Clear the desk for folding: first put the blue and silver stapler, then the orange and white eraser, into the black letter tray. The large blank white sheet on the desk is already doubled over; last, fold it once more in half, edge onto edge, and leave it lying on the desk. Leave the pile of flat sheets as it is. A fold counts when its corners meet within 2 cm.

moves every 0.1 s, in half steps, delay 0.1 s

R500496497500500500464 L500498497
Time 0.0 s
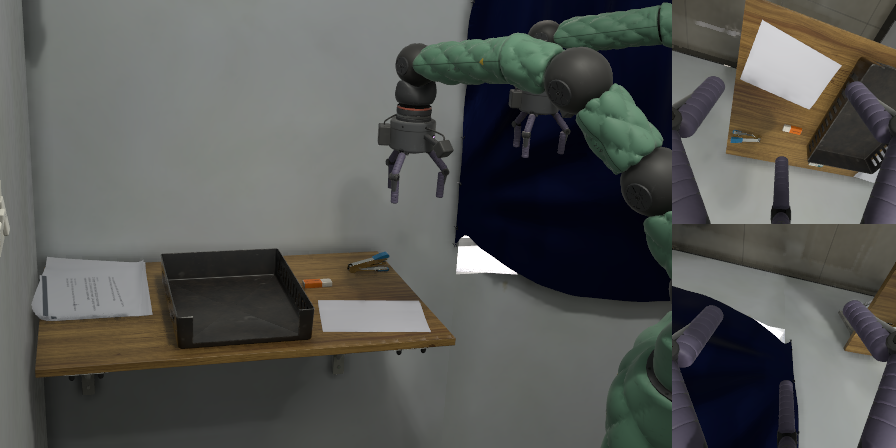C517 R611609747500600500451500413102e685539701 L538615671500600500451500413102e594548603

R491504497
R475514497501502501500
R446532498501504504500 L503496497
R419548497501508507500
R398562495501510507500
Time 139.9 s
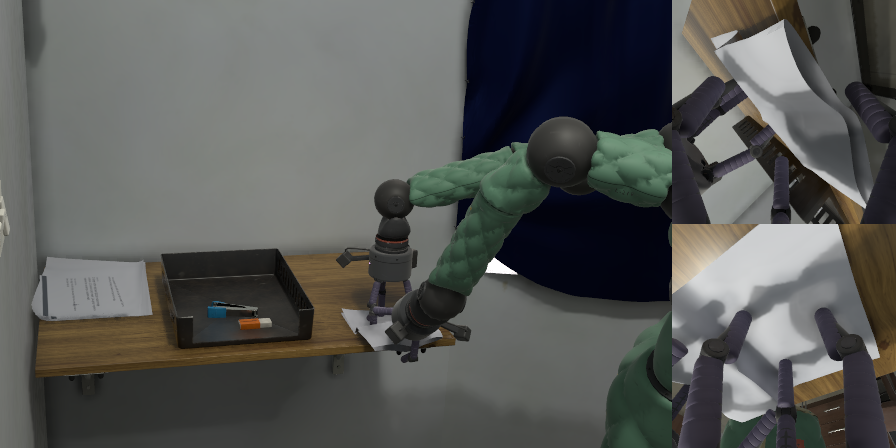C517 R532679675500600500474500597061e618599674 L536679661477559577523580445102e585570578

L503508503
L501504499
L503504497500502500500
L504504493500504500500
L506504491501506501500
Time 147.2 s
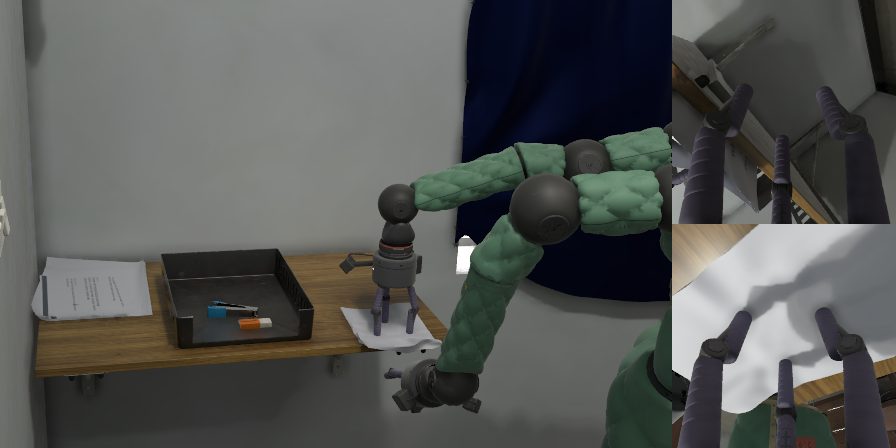C517 R534679668500600500475500597061e619597671 L541697643478547585512588454061e579588566

R507512490 L493470535
R508512489 L496464518
R510512487 L500460508
L501462504
L500462503
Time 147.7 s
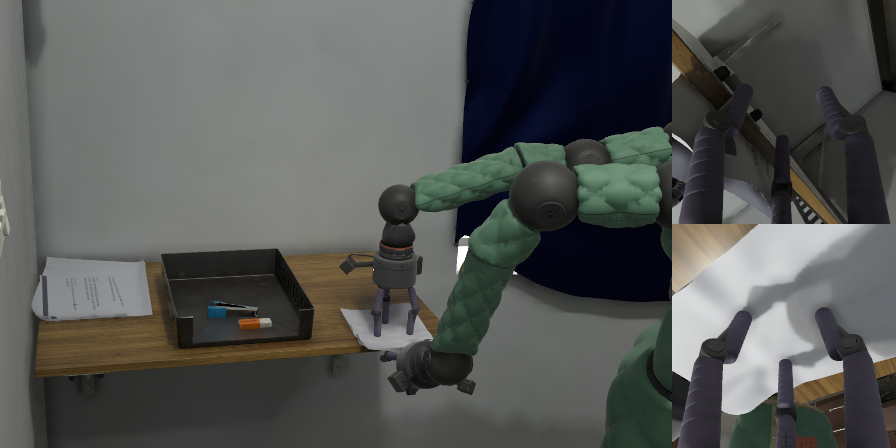C517 R534680666500600500475500597062e619597670 L539692649477547585512588454061e579584571

L503466503
L503468503
R508512494 L501472501
L501476504
R510512493 L500480506
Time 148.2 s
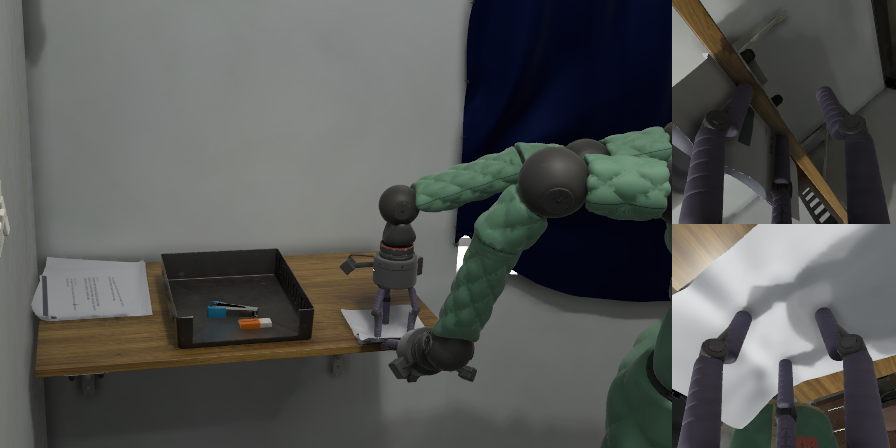C517 R534679666500600500475500597061e619597670 L539686649477547585512588454061e582579570

L500482506
R508512491 L500484506
R508512491 L500486506
R508512491 L500488506
R508512491 L501488507
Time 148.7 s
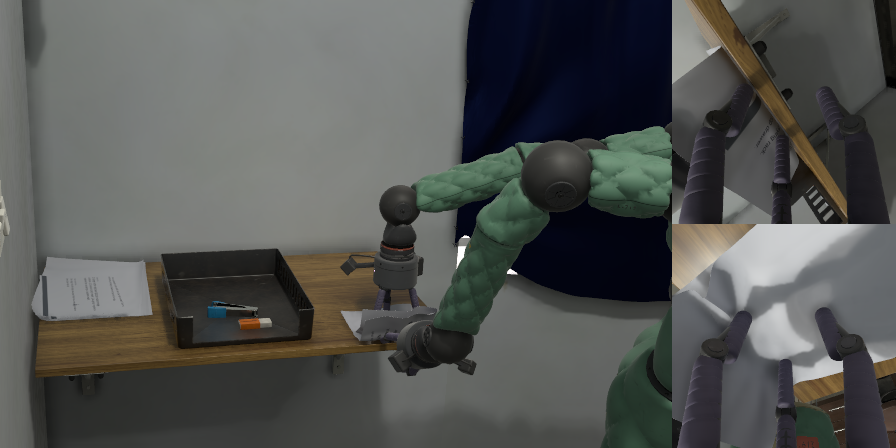C517 R534679665500600500475500597061e619597670 L539683650477547585512588454061e583577571

R510512490 L501490507
R510512490 L501492507
R510512490
R510512490
R511512489 L501496504
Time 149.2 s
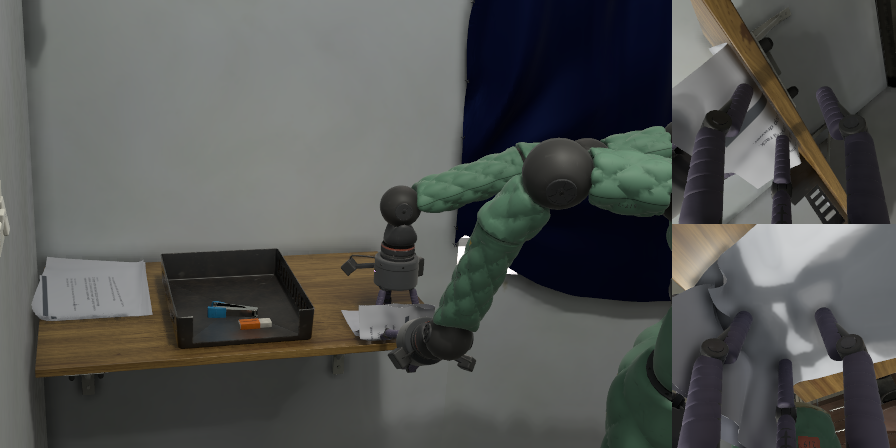C517 R534679664499600500475500597061e619596669 L538682651477547585512588454061e583576571

R511512489 L500498506
R511512489
L501500507
R510512490
hold
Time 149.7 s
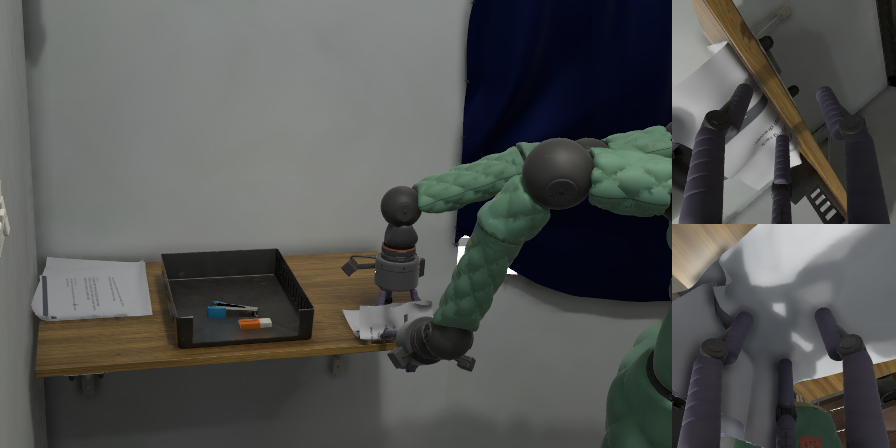C517 R535679664500600500476499597061e620596669 L538682651477547585512588455061e583576571

hold
hold
hold
R507512499 L503502497
R504512504 L507502490
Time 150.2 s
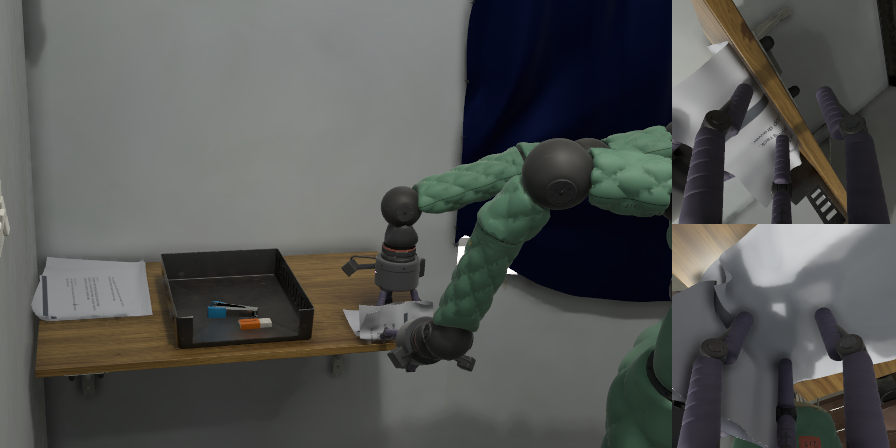C517 R535680664500600501475499597061e620596669 L538682651477547585512588455061e583576571

R503512511 L508506480
R503512517 L510510476
R500512523 L508514472
R500512523 L508514472
L507510479
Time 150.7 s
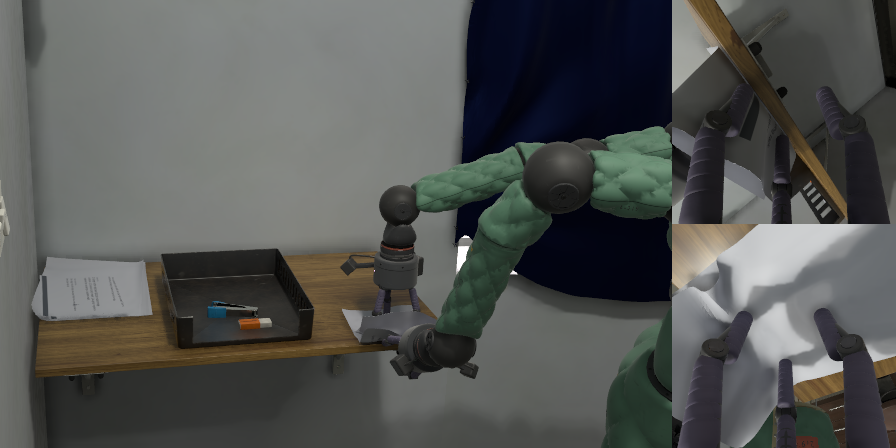C517 R534680666500600500475500597061e619597670 L539684647477547585512588455061e583577569

R503512511 L506504489
R504512507500500500500
hold
hold
hold
R508512494 L504500490493500499531
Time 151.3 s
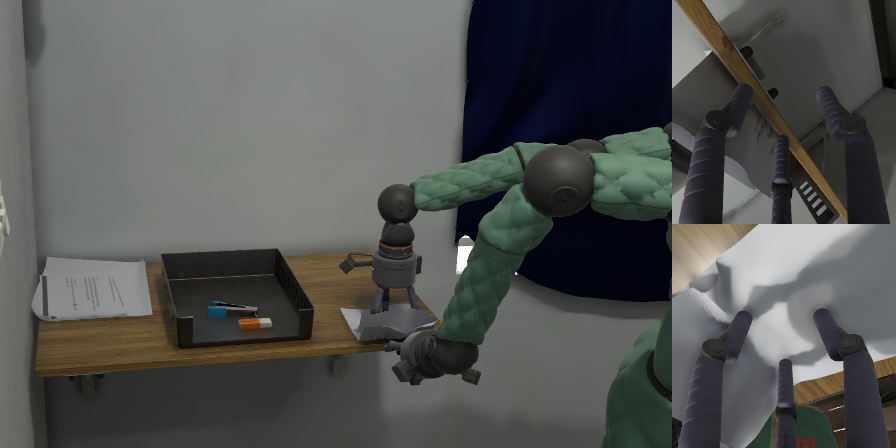C517 R533679667500600500475500597061e619597671 L540685645477547585512588454061e582578568

R511512486 L507504482489500497500
R513512479 L508508472482500496500
R514512474 L511510466477500495500
R514512472 L510510467477500495500
R514510474 L510508473482500496500
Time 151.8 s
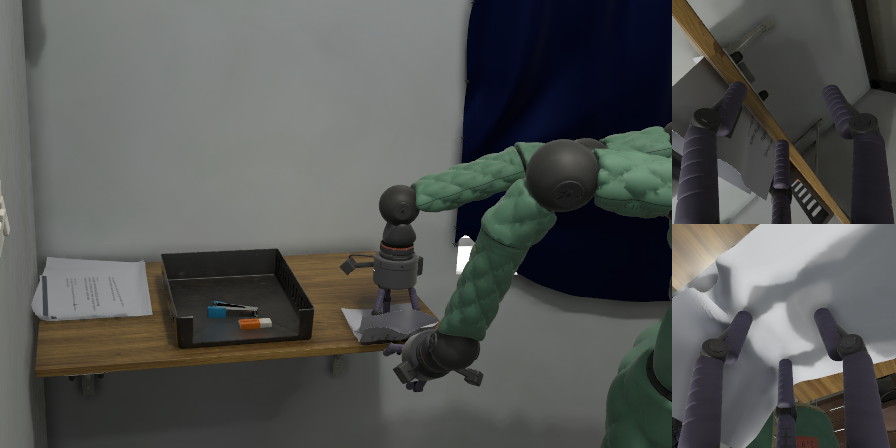C517 R534679665500600500475500597061e619596670 L541687641479554581514584447079e584575566

R511508480496500499500 L505504483487500496500
R510502487491500497490
R508498497484500496490
R506496503480500495490 L503498500
R504494510477500495500
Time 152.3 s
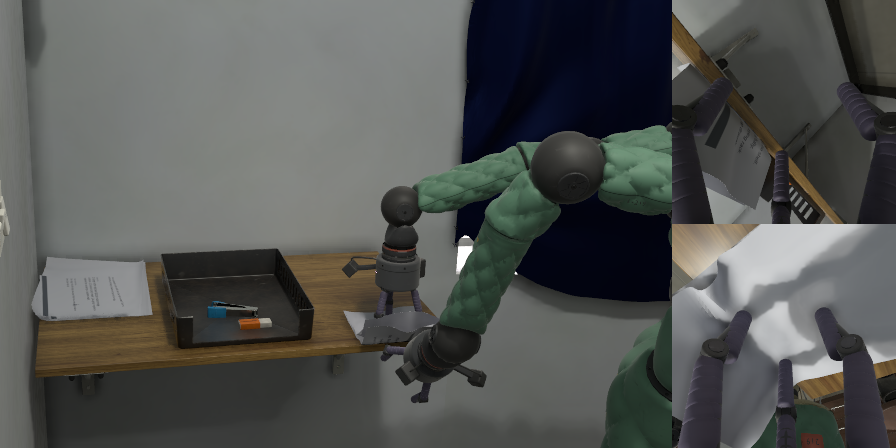C517 R535679662501600497475503597061e620596669 L542688638480562576516579441092e585573566

R503496511477500495490
R500498517477500495490
R500498520479500493490
R499500521479500496490
R500502520479500499490
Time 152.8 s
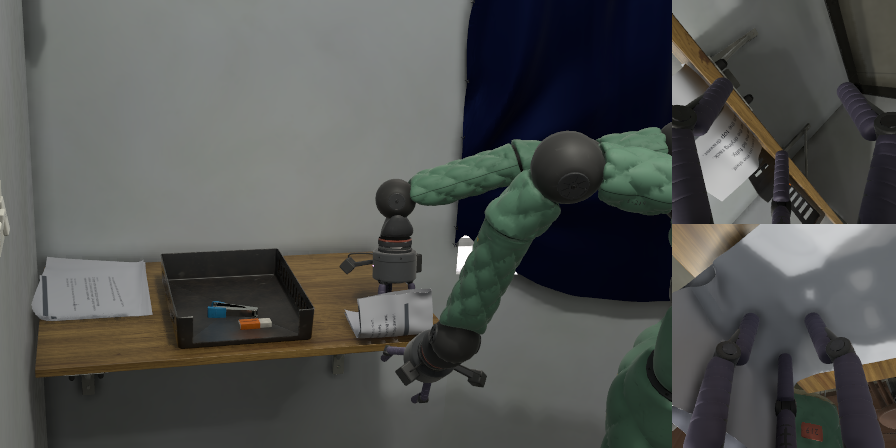C517 R535678664504599484476517596043e618597674 L542688637480562576516579440092e585573566

R500504520479500502490
R500506520479502504490
R500506517477502506490
R502506516475502509500
R503504511469502512490e510520535
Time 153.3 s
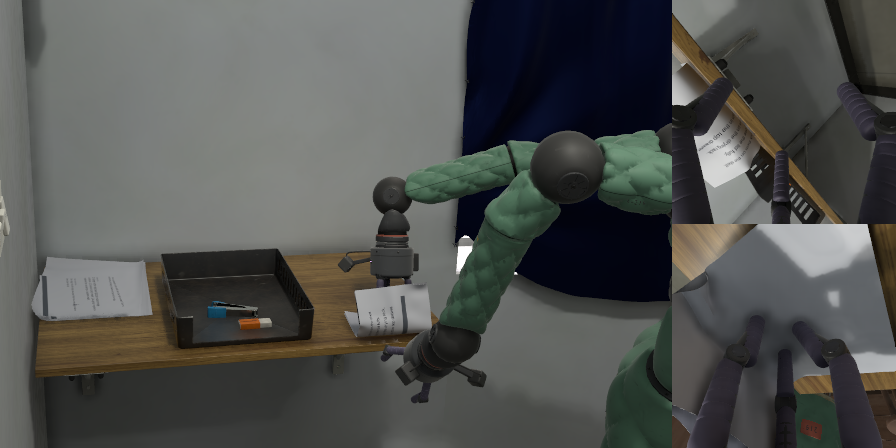C517 R534678668503595470476530592033e617599680 L542688638480562576516579440092e585573566

R504502507462502513490e515522539
R504500504459502516490e517524539
R504500504458504517490
R504498504458504520490
R504496504458504520490
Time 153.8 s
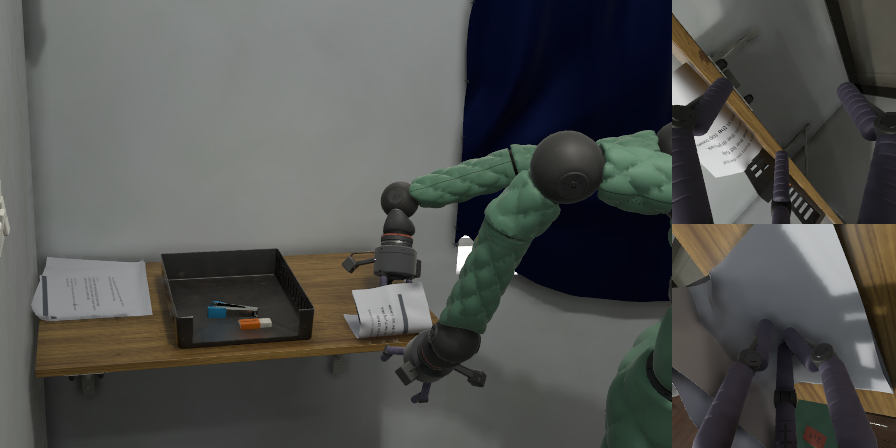C517 R534679670494585448474549583019e620602687 L542688638480562576516579440092e585573566

R504496504458504523490
R503496503458506523490
R504496504459506519500
R501496504462504516491
R503496503473502510493
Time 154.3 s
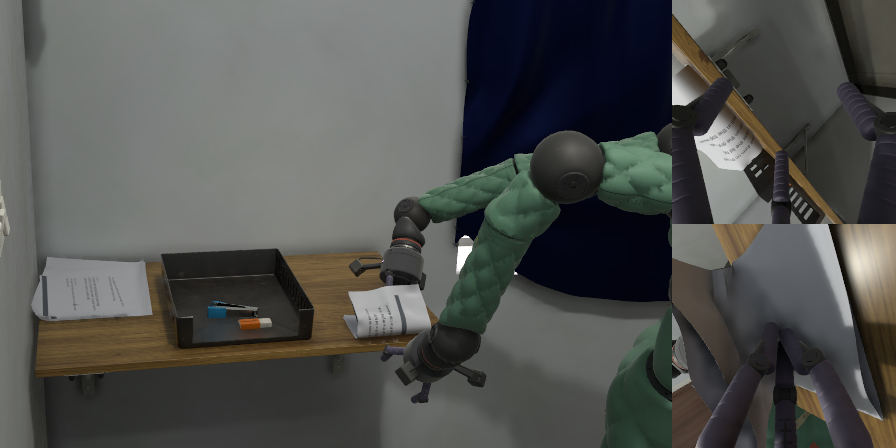C517 R534679670482566427468566568011e624606694 L542688638480562576516579440092e585573566

R503496503485500507485
R504496501494500503500
hold
R503496500
hold
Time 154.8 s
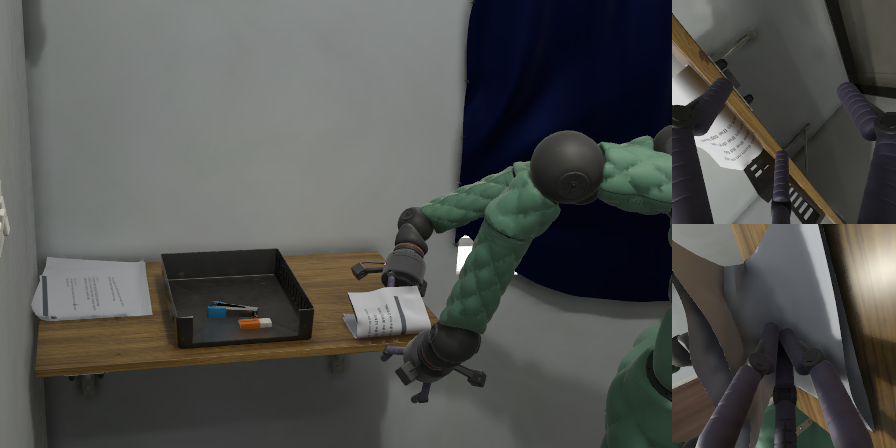C517 R534679670478556420465572560011e625610696 L542688638480562576516579440092e585573566

hold
hold
hold
hold
hold
L504498501
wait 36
R503496503499500501510 L503496503499500501493
R501488507497500500508 L499490507493500499500
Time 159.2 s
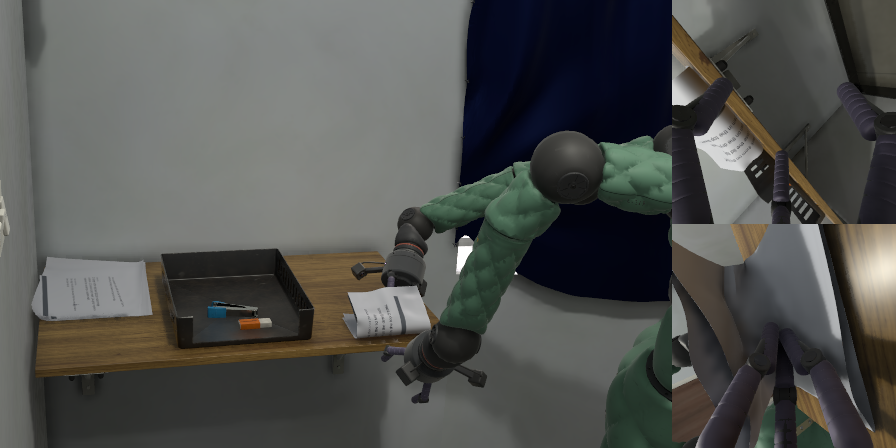C517 R534679670479556420465572560011e625610696 L542689638480562576516579440092e585573566

R499478516496500501500 L492484514489500497500
R496472524493500501500 L486476520482500496500
R492476531490500504500e486510523 L485474524477500495500
R490484535489500503500 L486476526476500493500
R489490540487500504490 L486478526477500495500
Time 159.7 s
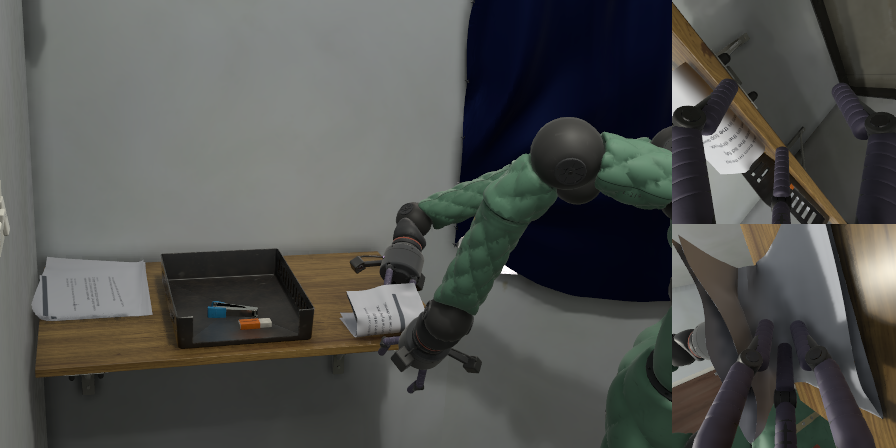C517 R533675674478552418464574557022e624610698 L540686641482570570518572433085e585568569

R491494541489500503490 L485482527482498496500
R491496538489500503492 L485488527486498497500
R493496527492500503487 L486492528490500499500
L489496526492500500500
L492496520494500500500
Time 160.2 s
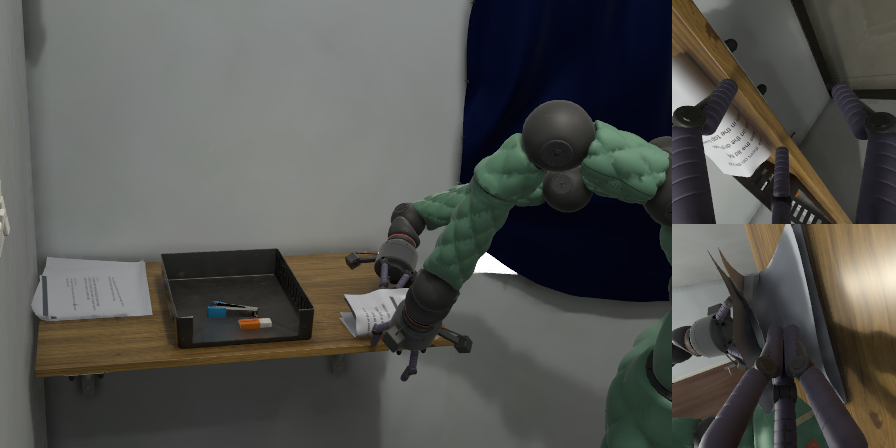C517 R530675681477546414463577551002e621616703 L536683646484577561520563425085e582564574

hold
R503502500
R503508500e494504506
R503512500e493504507
R503514500e494506506
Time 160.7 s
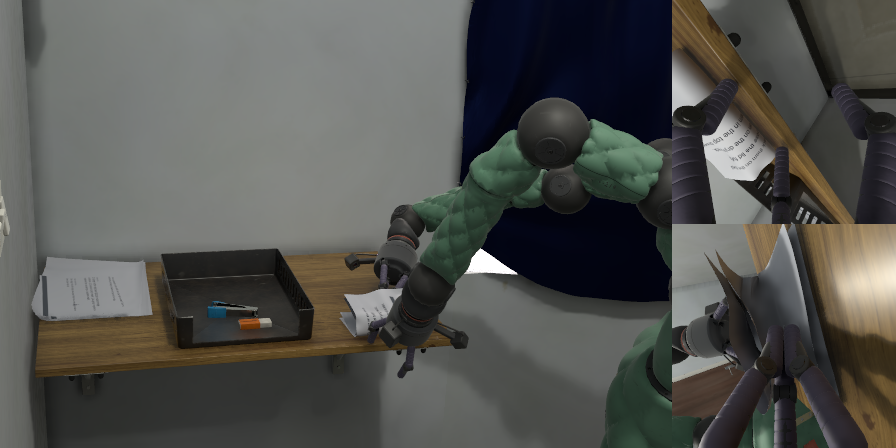C517 R530676682477545414463578551002e620617703 L535683648484579560520562424085e581563576

R503514500e493510504
R503514500
hold
hold
R504506499 L503498500
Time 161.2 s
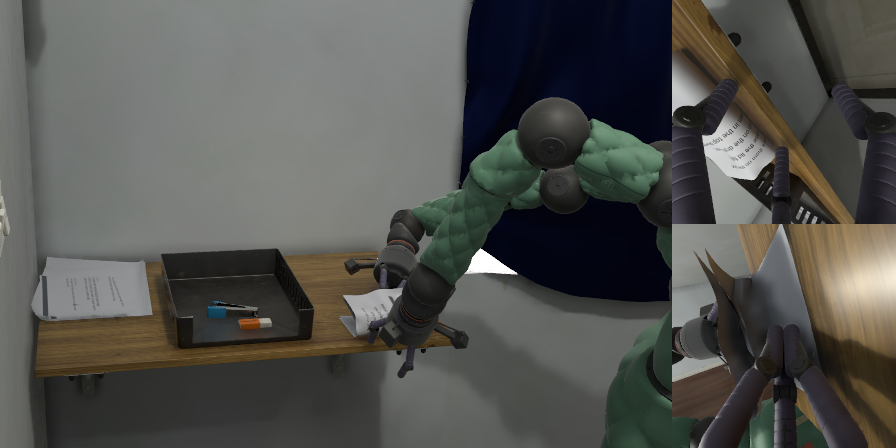C517 R530678682477545414462578551002e620617704 L535683648484579560520562424085e581563576

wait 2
L500500506500496500517
L497502511500494500500
L493504516500492500500
L493504516500490500500
L495502517
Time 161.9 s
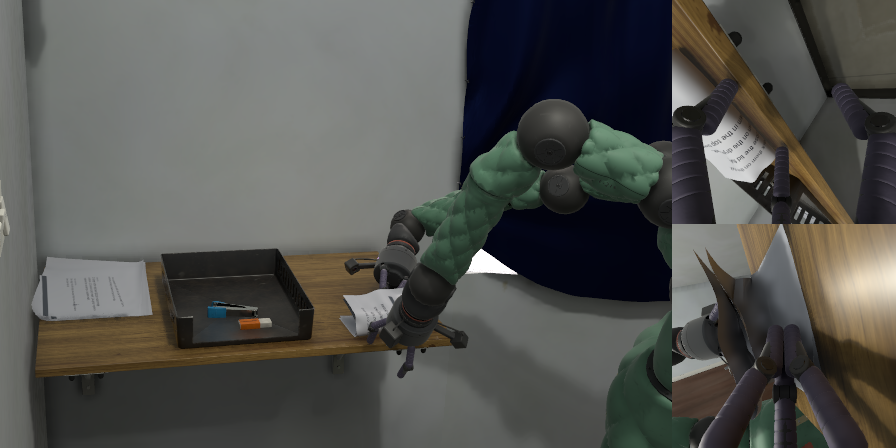C517 R530678682477545414462578550002e620617704 L535684649482579559522562424085e581564577

L497496517
L496492518
L497492517
L499492516
L499490516
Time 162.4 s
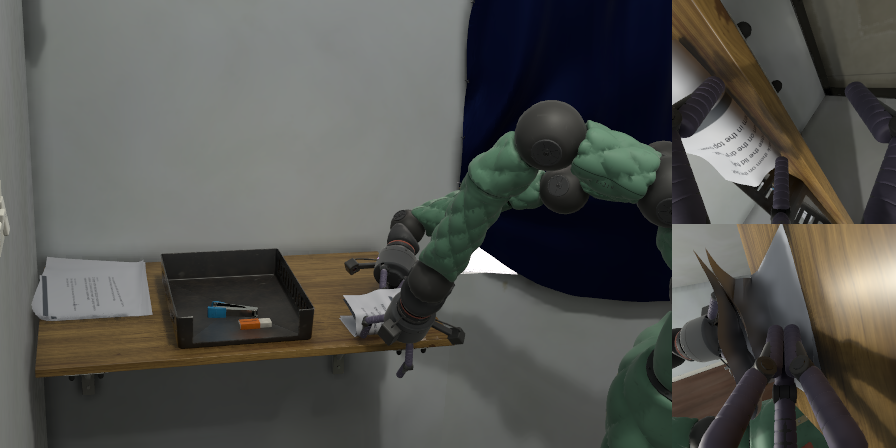C517 R530678682477545414462578550002e620617704 L534684653481579559525562425102e581565580

L499490516
L499490516
L497490514
L497492514
L497492514
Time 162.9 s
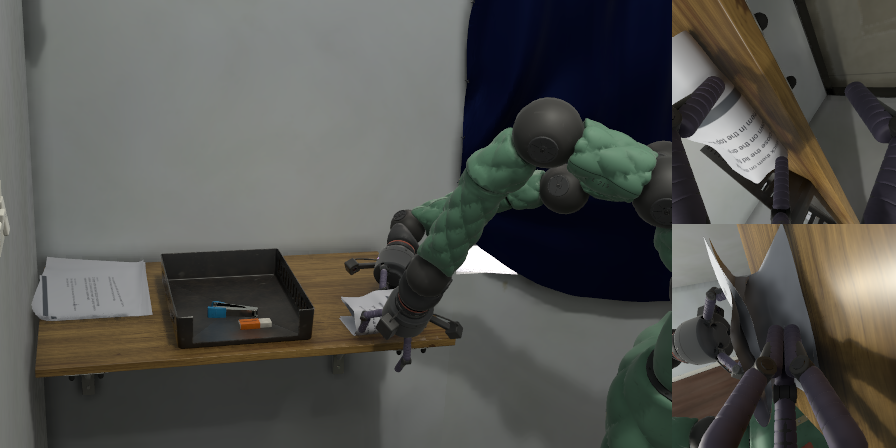C517 R530678682477545414462578550002e620617704 L533682656481579559525562425102e580564582

L499494516
L499494516
L499494516
L499496513
L499498510
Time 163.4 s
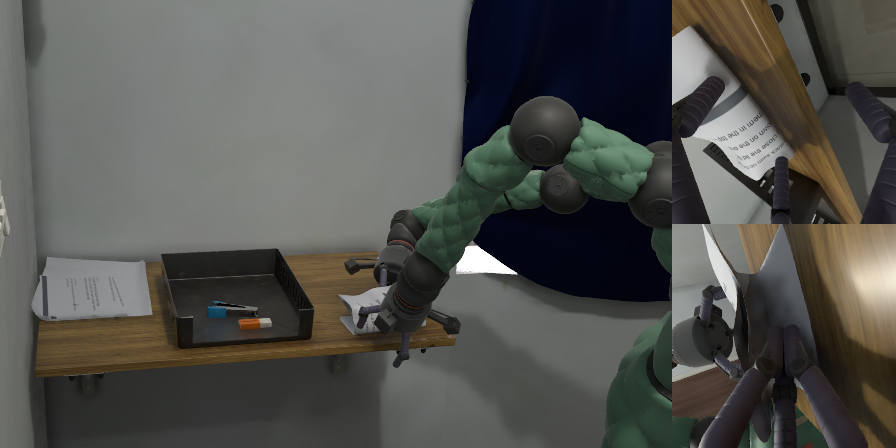C517 R530678682477545414462578550002e620617704 L532682658481579559525562425102e579564583

L499500510
L499500510
hold
hold
hold
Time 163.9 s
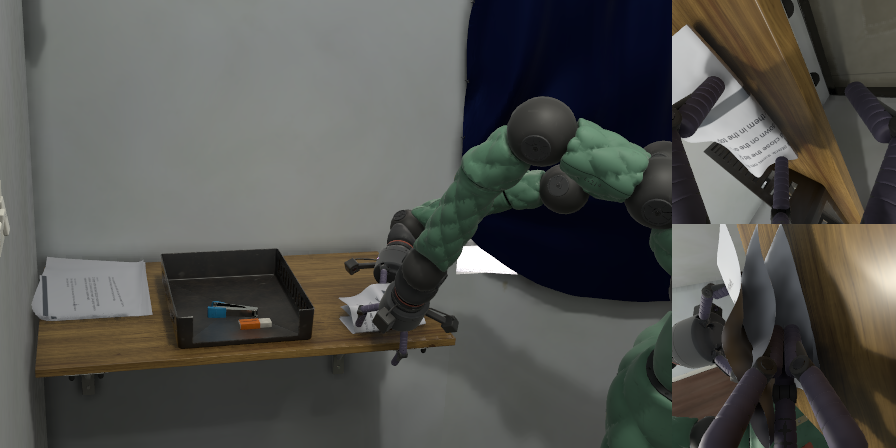C517 R530678682477545414462578550002e620617704 L532682660481579559525562425102e579564585

hold
L501500501
L501504501
L501506501
L503506500
L503506500
L501506501
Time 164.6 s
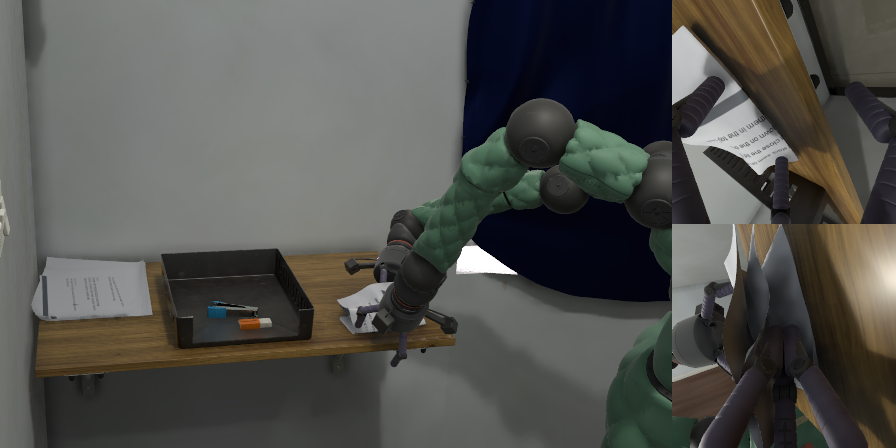C517 R530678682477545414462578550002e620617704 L531683661481579559524562425102e578565585

L501506501
L501506501
R504500501
R504494504 L501502501
R507490513
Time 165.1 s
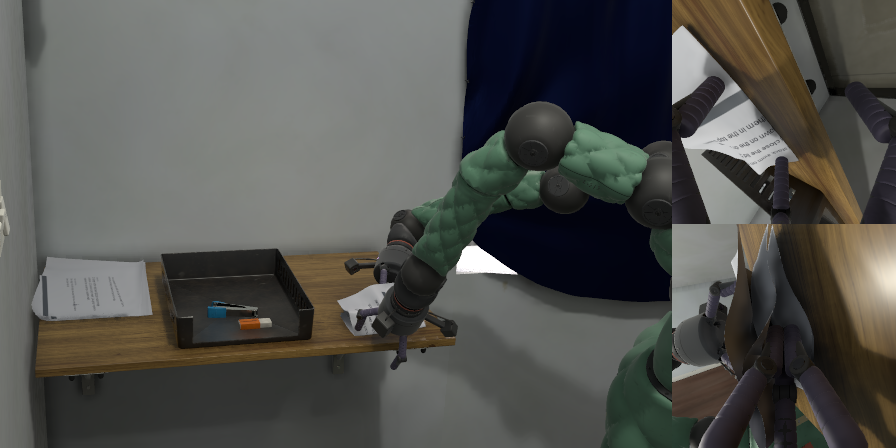C517 R530678682477545414462578551002e620617704 L531684661481579559524562425102e578566585

R507490521
R509490531
R509494537
R510496538
R510496538
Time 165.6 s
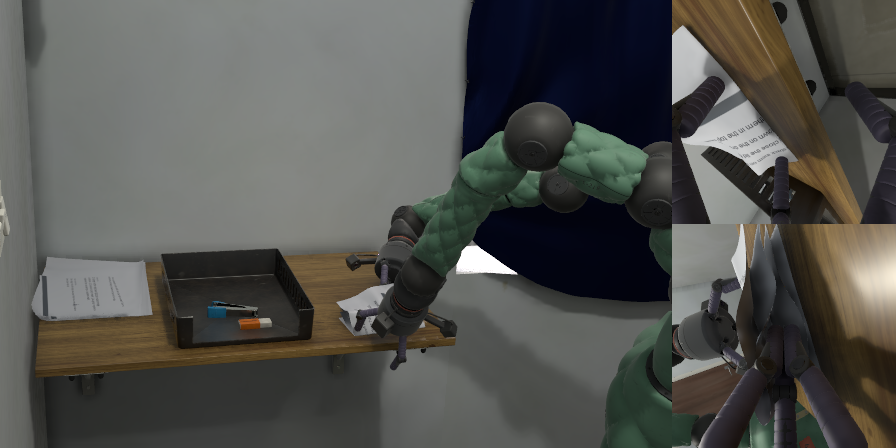C517 R531677686477545414463578551002e620617706 L531685661480579559524562425102e578566585

R509494540
R509496540
R509494540
R510494538
R509490531503502500500 L503500500
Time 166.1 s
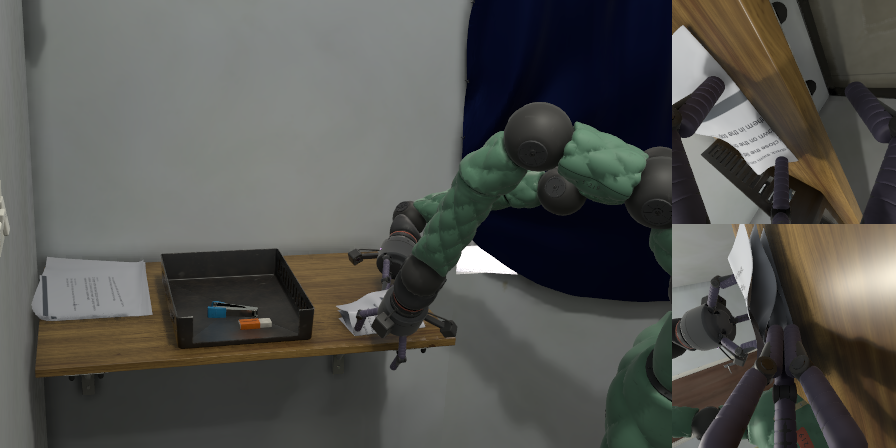C517 R532677695477545414463578551002e620620709 L531685661480579559525562425102e578566585

R507490521
R506492508
hold
hold
L503498500
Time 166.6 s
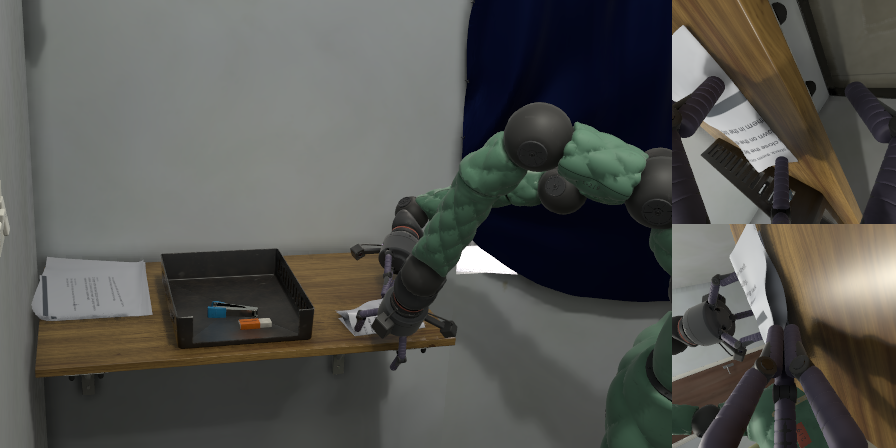C517 R533676699476546415463577552002e621619711 L531685661480579559525562425102e578567585

R503494500
R501482507
R502468516500500500513
R497458520504502501500 L503492497
R493456518509502503540 L503488497
R483458509517506505540 L501484496
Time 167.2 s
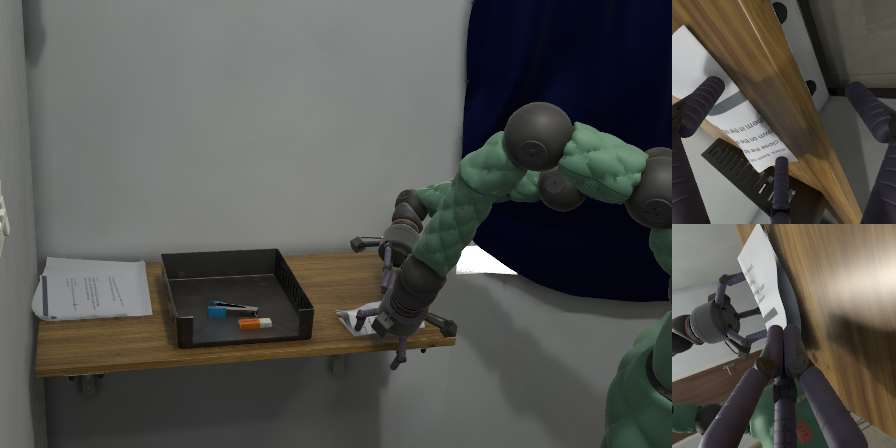C517 R533672701476547415463576553002e621618712 L531684661480579559525562425102e578566585

R475464500526508508540 L501482496
R467466493534512511540 L503482494
R462468491540514514540 L503480494
R463468489540514514540 L507476490
R465470490538512512537 L506470486501500501500
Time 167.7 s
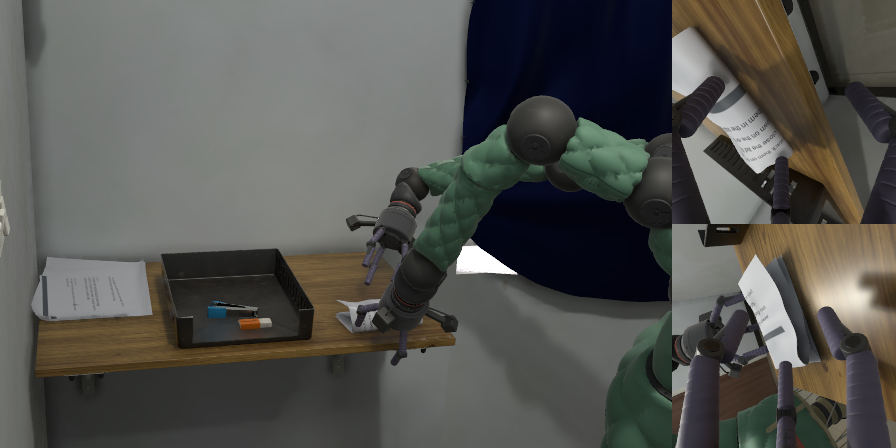C517 R526666701467561428463562569072e623607709 L531681660480579559525562425102e579564584

R473474493531510508500 L510462476503500500500
R480480495524508507500 L508454469504500501500
R489486497 L511454466504500501500
L510456470504500501500
L508470480
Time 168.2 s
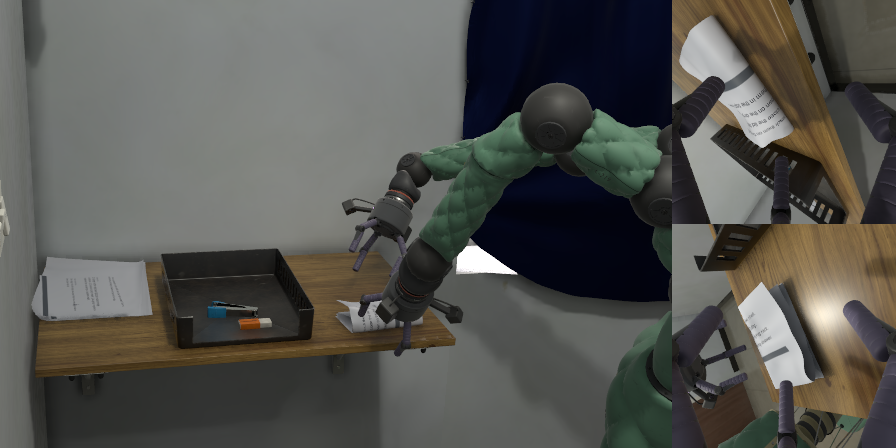C517 R521662700460571442464547581102e625597704 L532674655480577560524564427102e582558580

hold
L504492496
hold
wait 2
R504498493503494500497 L504490479503502500500
R507498484508488500493 L507482453504502501500
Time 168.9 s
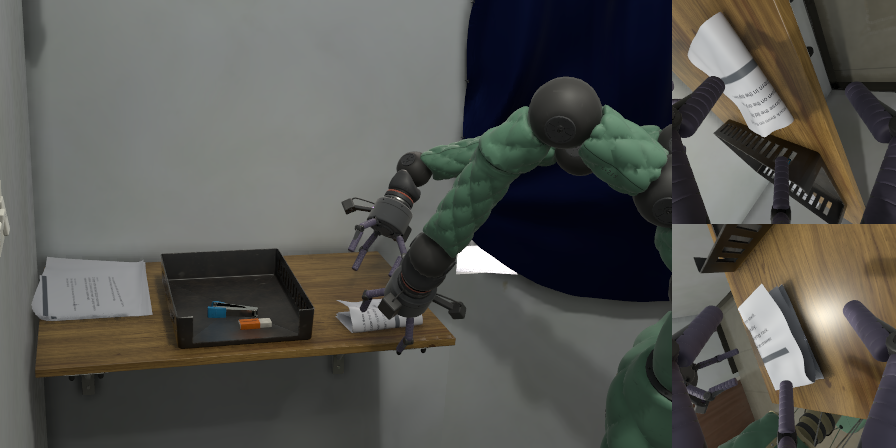C517 R521662700459571442465546581102e625597703 L533671653480577561524564427102e585556577

R508498472516478501500e486508480 L508472421507504501500
R508498460521468501490 L509464399509506503500
R509500453525462500500 L510460387510508504500
R512502450528460500497 L510460387510508504500
R514502449528458500500 L507466404
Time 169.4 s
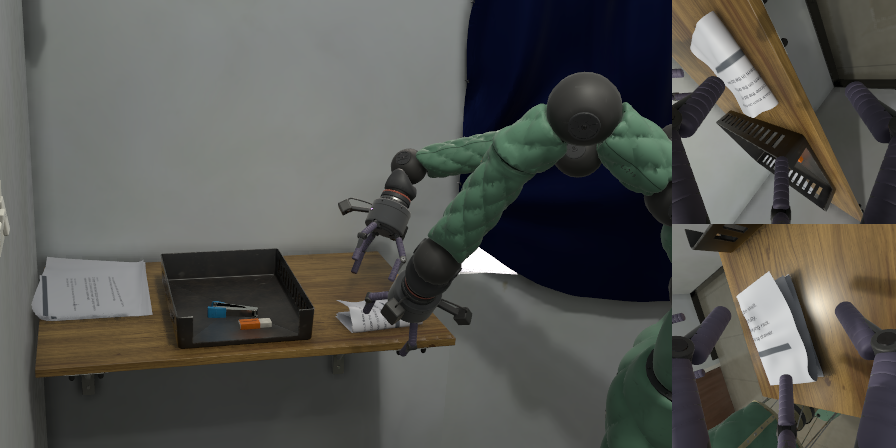C517 R522662694468576444452538579092e623597700 L534666638481574565521568430102e590552567

R512498450528458500496 L509474428504504501500
R512500450528458500500 L507482456
R511500452530458498497
R512500450530458498500
R511498452528456500496
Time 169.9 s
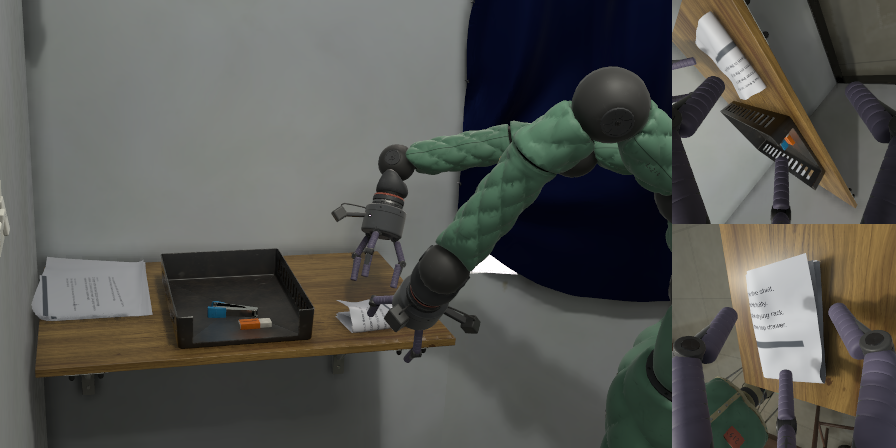C517 R524663683485588455429522567082e618595690 L535662624482571568518571432102e595549559

R512500450528456500500
R512500450528456500497
R511500452530458501500
R512498453530458501497
R512500453528458500500
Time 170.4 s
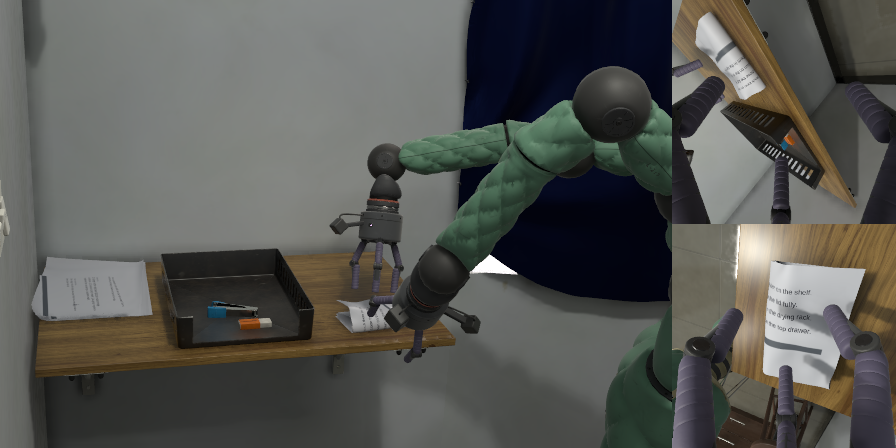C517 R525663674495595469413511548075e615593683 L535662624482571568518570431102e595549559

R512500453528458500500
R509504456528458500500
R509508459527462501500
R511518460520470500500
R514528460514482500500e495518465
